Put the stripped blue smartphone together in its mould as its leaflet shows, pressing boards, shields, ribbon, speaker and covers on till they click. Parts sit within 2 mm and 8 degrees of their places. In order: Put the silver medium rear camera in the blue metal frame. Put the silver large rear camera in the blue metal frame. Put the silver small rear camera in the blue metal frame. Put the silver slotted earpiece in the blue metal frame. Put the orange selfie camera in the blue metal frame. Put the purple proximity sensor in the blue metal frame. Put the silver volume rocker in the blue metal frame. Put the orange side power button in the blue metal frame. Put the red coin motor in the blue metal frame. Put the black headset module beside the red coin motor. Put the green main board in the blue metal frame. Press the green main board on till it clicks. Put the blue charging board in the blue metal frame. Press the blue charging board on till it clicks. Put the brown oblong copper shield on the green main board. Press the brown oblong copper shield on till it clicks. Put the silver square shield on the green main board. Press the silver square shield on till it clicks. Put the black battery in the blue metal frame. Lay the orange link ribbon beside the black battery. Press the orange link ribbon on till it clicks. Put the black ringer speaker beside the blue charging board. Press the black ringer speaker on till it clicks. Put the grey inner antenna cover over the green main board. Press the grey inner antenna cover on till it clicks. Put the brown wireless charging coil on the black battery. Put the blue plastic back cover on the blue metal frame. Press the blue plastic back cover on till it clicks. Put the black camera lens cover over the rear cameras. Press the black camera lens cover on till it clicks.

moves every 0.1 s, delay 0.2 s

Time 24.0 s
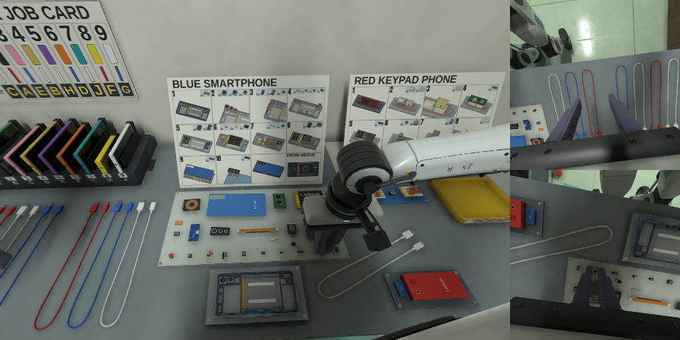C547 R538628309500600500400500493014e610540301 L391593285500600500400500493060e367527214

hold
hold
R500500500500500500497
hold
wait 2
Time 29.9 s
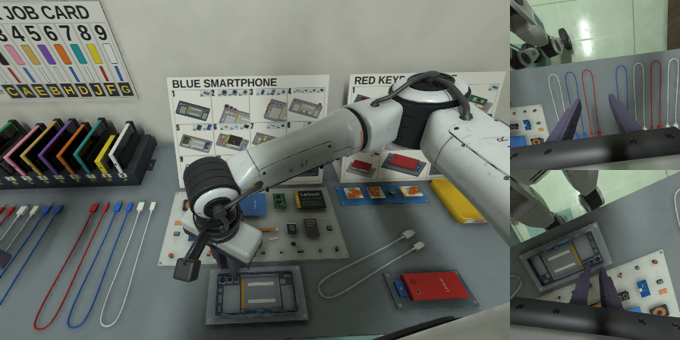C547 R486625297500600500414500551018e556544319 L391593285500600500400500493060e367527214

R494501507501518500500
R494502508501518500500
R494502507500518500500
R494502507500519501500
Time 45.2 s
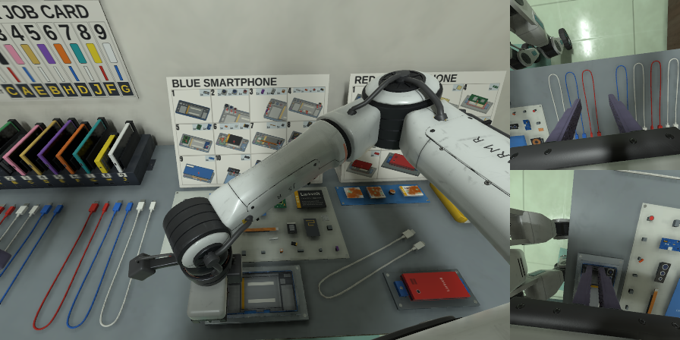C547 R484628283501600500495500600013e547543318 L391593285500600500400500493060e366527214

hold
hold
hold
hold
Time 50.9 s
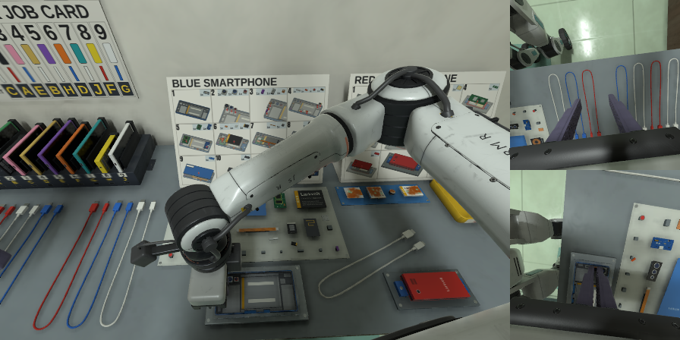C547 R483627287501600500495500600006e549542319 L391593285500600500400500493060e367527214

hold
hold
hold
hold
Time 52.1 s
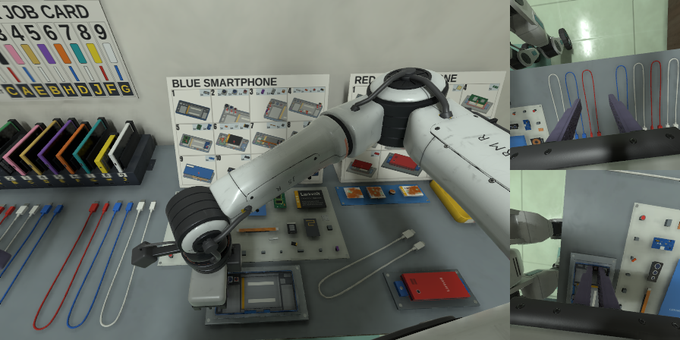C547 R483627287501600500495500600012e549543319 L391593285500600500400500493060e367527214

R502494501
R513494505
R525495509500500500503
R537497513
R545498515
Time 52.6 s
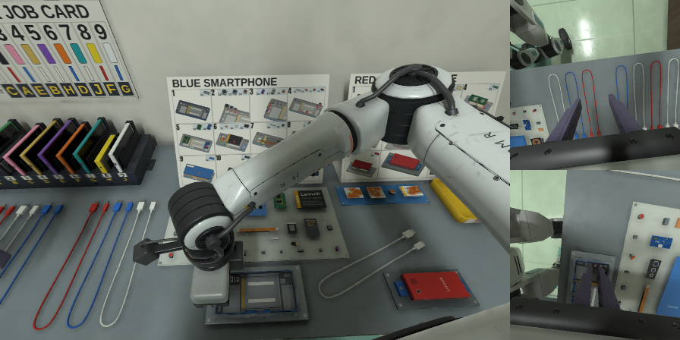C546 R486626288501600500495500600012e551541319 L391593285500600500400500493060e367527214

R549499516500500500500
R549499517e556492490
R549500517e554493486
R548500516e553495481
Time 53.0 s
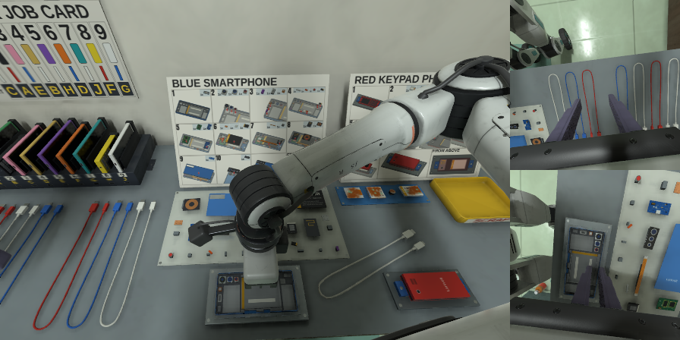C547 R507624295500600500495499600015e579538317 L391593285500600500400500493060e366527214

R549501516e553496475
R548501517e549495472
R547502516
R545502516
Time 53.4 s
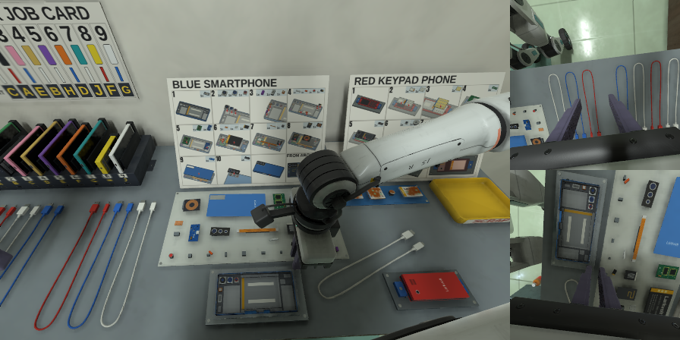C547 R528625302500600500495500600015e603536306 L391593285500600500400500493060e366527214

R537504513
R527505509
R514505505
R504504502
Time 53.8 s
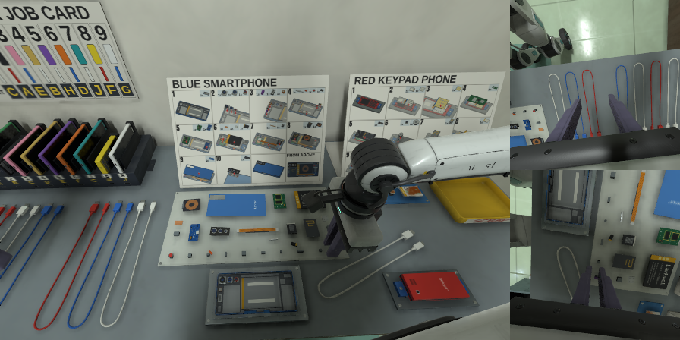C546 R545626309500600500495500600015e617537294 L391593285500600500400500493060e366527214

R500502500
hold
hold
hold
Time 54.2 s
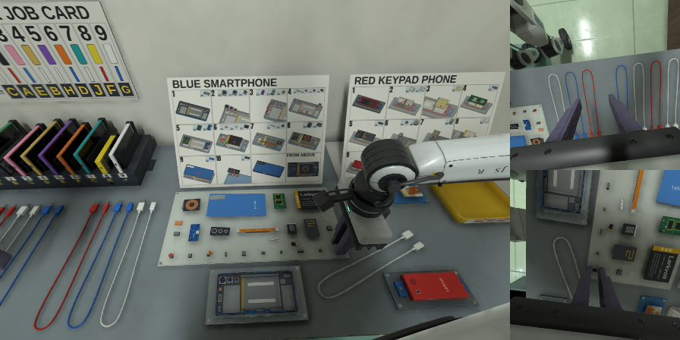C547 R548628309500600500495500600015e617538294 L391593285500600500400500493060e367527214

R500502500
R500504500
R500504500
R500503500
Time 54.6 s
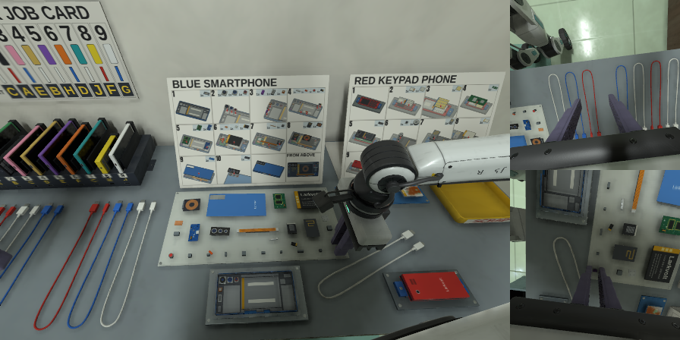C547 R548629309500600501495499600015e617538294 L391593285500600500400500493060e367527214

hold
hold
R500500500500500500497
hold
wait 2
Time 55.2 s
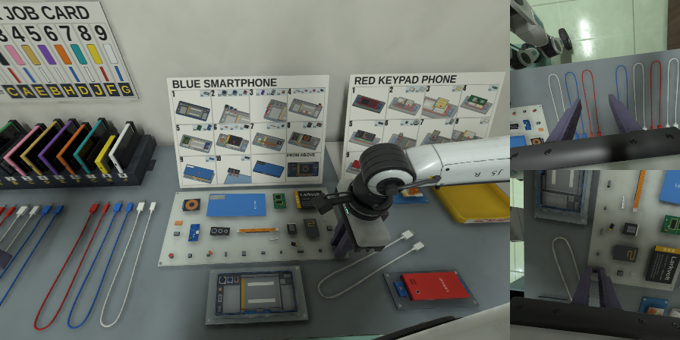C547 R548629309500600501495500600015e617538294 L391593285500600500400500493060e367527214

R500500500500500500497
hold
R500500500500500500497
hold
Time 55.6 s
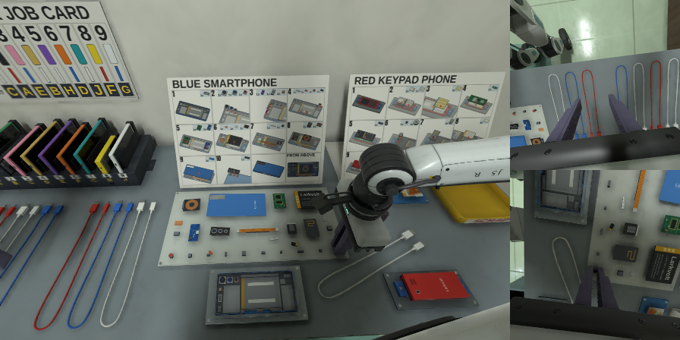C547 R548629309500600500495500600009e617538294 L391593285500600500400500493060e367527214

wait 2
R500497500
R498494500
R489492496
R479492490
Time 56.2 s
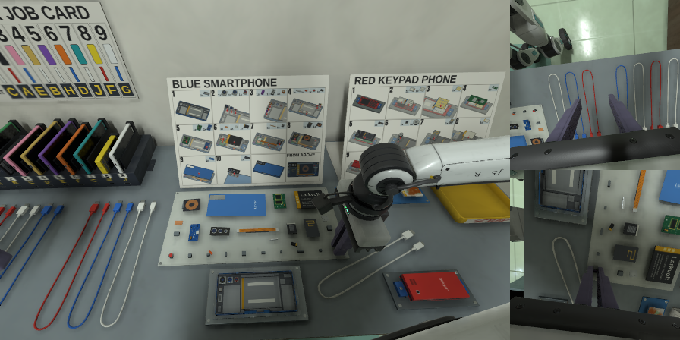C547 R547628309500600500495500600009e617538294 L391593285500600500400500493060e367527214

R468493485
R461495482e465497530
R458497480e457496532
R458497480
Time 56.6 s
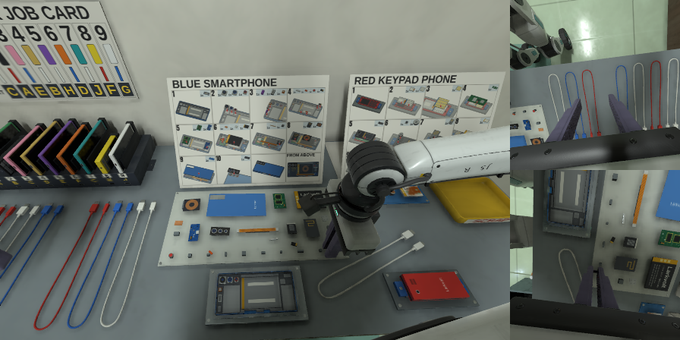C547 R539626305501600501495499600009e611537300 L391593285500600500400500493060e366527214

R457498480
R457499480
R457499480
R457500480
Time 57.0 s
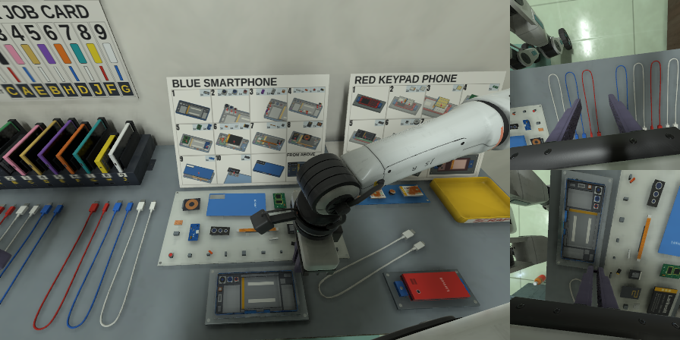C547 R518624295501600501495499600009e585537315 L391593286500600500400500493060e366527214

R458500480
R458500480e449502505
R458501481
R460502482
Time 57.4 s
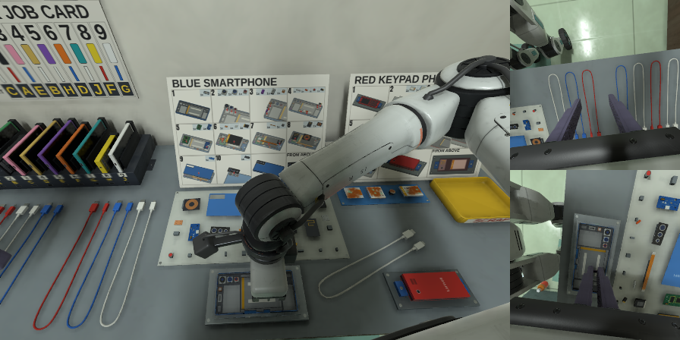C547 R502624288501600500495500600009e567540319 L391593285500600500400500493060e367527214

R467503484
R477503489
R488504495
R496505499
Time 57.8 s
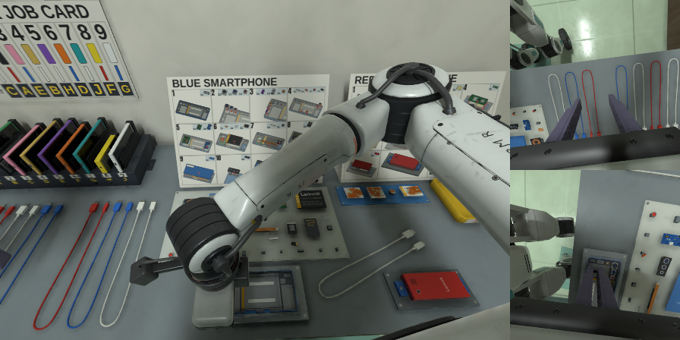C547 R484625279501600500495500600009e544542318 L391593285500600500400500493060e367527214

hold
hold
hold
R500501500
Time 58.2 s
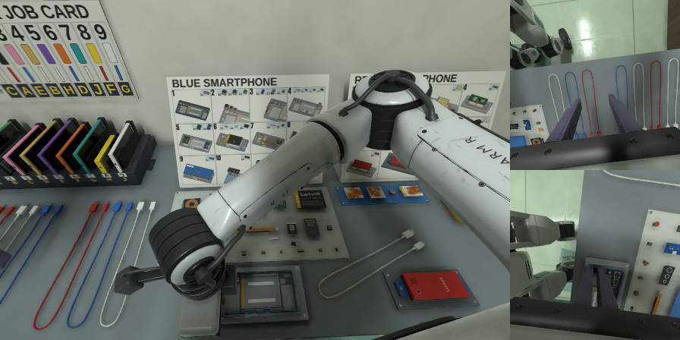C547 R482626278501600500495500600009e543543318 L391593285500600500400500493060e367527214

R500502500
R500503500
R500503500
R500502500
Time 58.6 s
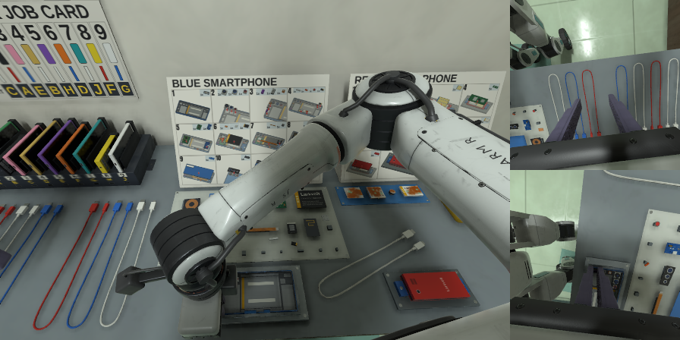C547 R482627278501600500495500600009e544543318 L391593285500600500400500493060e367527214

R500501500
hold
hold
hold
R500500500500500500504
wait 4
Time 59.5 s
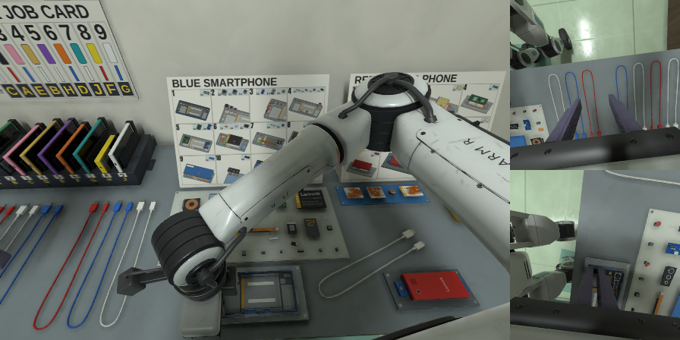C547 R482627278500600500495500600009e544544318 L391593285500600500400500493060e367527214

hold
hold
hold
R500497500
R501495502
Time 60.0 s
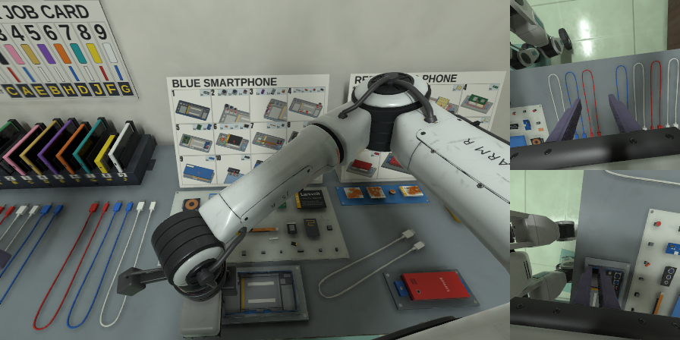C547 R482627278500600500495500600013e544544318 L391593285500600500400500493060e367527214

R509494511500499500500
R517494522500498500500
R525496533500497500500
R530498539
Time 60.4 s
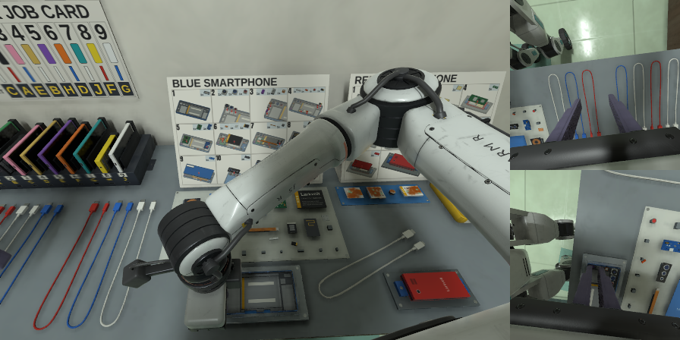C546 R486625283500600501494500600013e550541319 L391593285500600500400500493060e367527214

R533499542500498500500
R533500542500497500500
R533502542500497499500
R531503540500498499500
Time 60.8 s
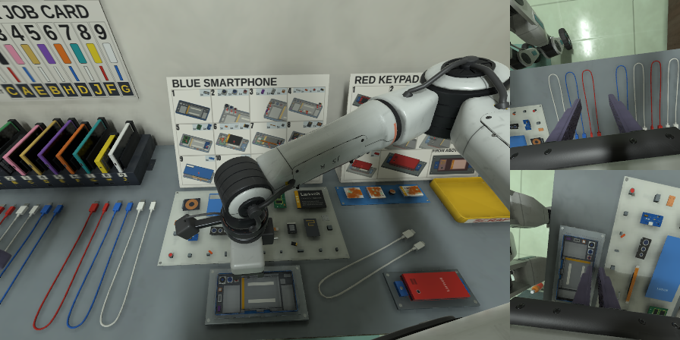C547 R499624301500600500490500599013e570539319 L391593285500600500400500493060e366527214

R525504532500498500500
R517505523501498500500e516496496
R509506512e505498498
R502506504
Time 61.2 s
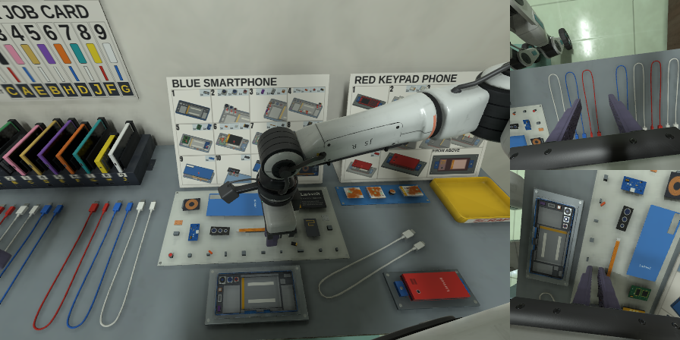C547 R509626314500600500487500599013e581539316 L391593285500600500400500493060e366527214

R500504500
hold
R500500500500499500500
R500500500
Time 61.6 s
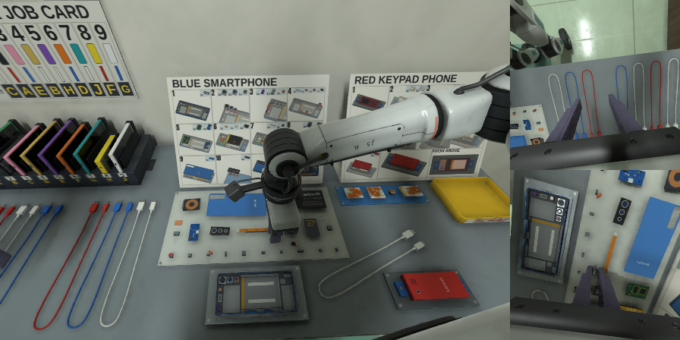C547 R511628316500600501486499599013e583539316 L391593285500600500400500493060e367527214

hold
hold
R500502500500501500500
R500504500
R500505500500501500500
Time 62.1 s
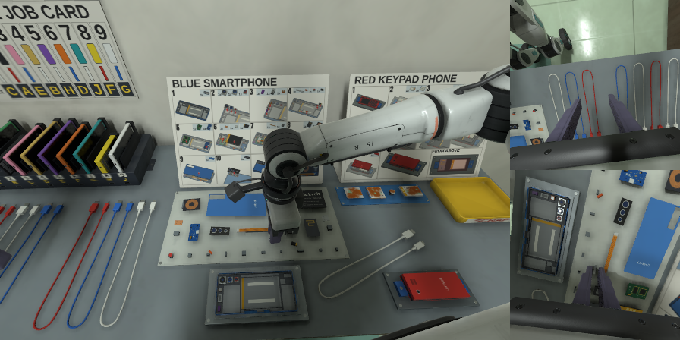C547 R511628316500600501486499599013e583539316 L391593285500600500400500493060e367527214

R500505500
R500505500
R500504500
hold
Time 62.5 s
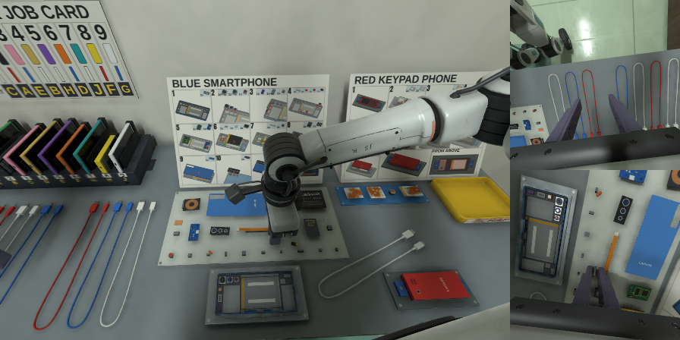C547 R511630316500600501487499599013e583540316 L391593285500600500400500493060e367527214

hold
R500500500500500500496
hold
R500500500500500500496
hold
R500500500500500500497
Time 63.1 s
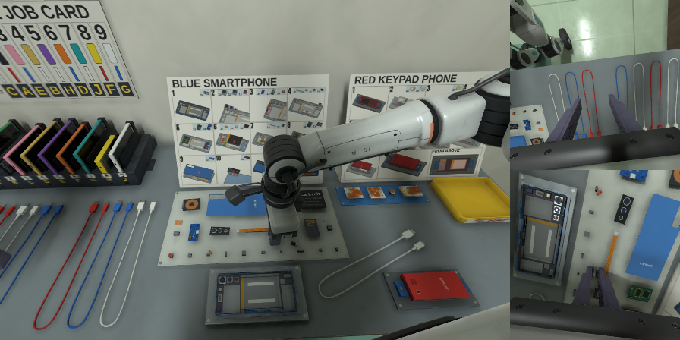C547 R511631316500600501487499599008e582541316 L391593285500600500400500493060e367527214

hold
hold
hold
R500494500500500500497
R499488498
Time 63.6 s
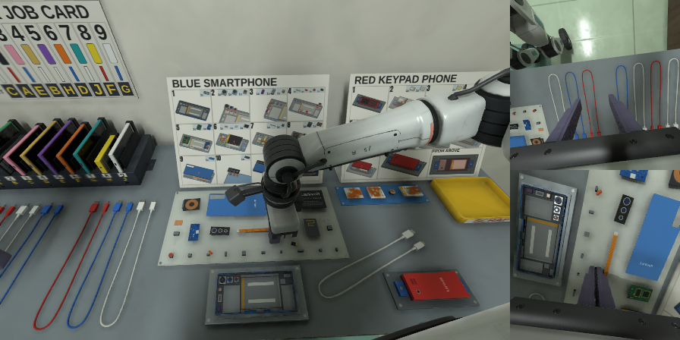C547 R511631316500600501487499599004e582541316 L391593285500600500400500493060e367527214

R496487490500501500500
R493489479500502500504
R489491467500502500500
R486494459500502499500
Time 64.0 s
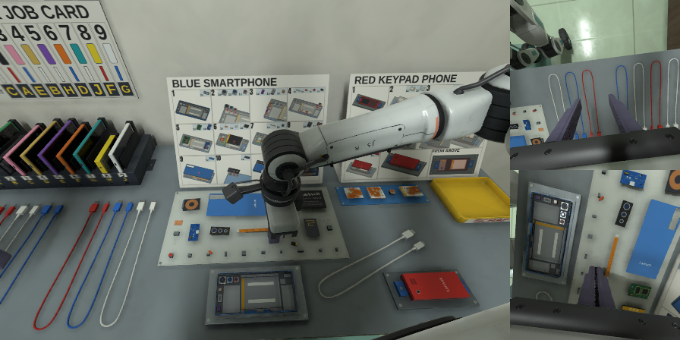C547 R509626311500600501488499599003e582538316 L391593285500600500400500493060e366527214

R484497455499502499500
R484498455499502500500e471501506
R485500456499502500500
R486501458500502500500
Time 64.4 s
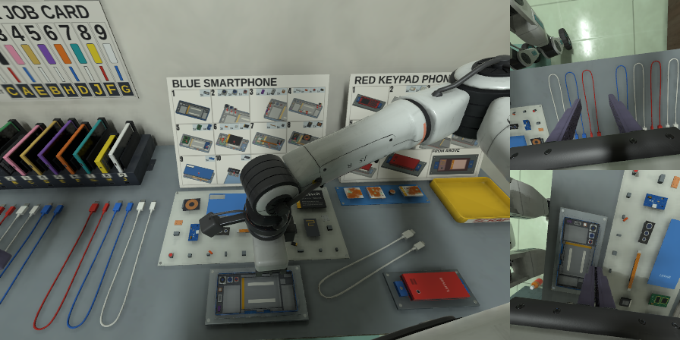C547 R503624293501600501491499600003e571538319 L391593285500600500400500493060e367527214

R488502465500502500500
R492504475499502501500
R496505487
R499505496
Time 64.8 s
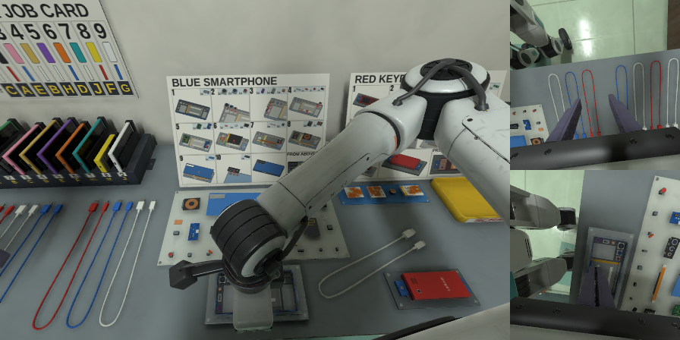C546 R498624279501600501494499600003e559540320 L391592286500600500400500493060e367526214

R500503500500500500500
hold
hold
R500501500
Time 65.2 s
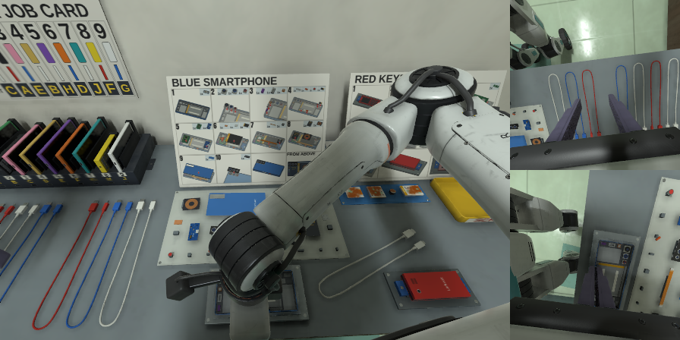C547 R498626277500600500495500600003e557542319 L391592285500600500400500493060e367526214

R500502500
hold
hold
hold
hold
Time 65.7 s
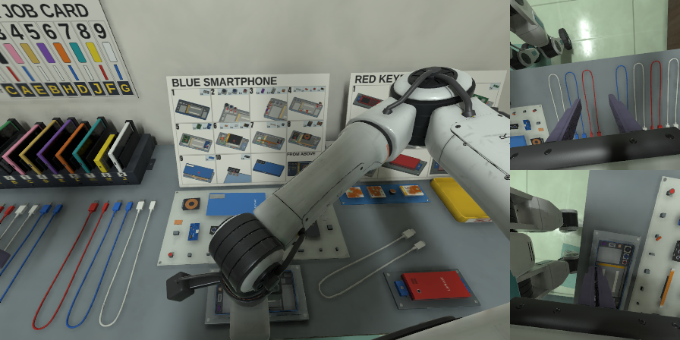C547 R498626277500600500495500600003e557543319 L391592285500600500400500493060e367526214

hold
R500501500
R500503500
hold
hold
hold
R500500500500500500510
R500500500500500500509
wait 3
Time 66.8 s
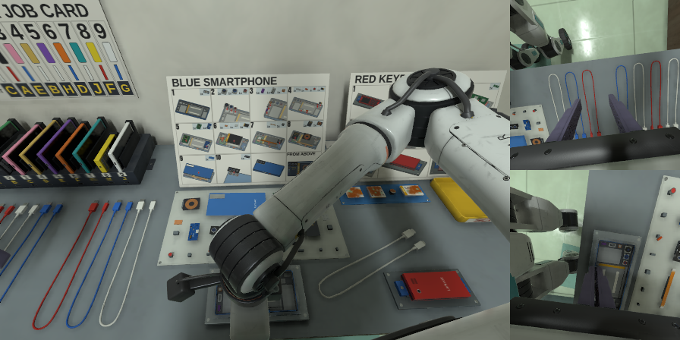C547 R498627277500600500495500600003e557543319 L391592285500600500400500493060e367526214

hold
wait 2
R500497500
R499495501500499500500
R495494508500493500500
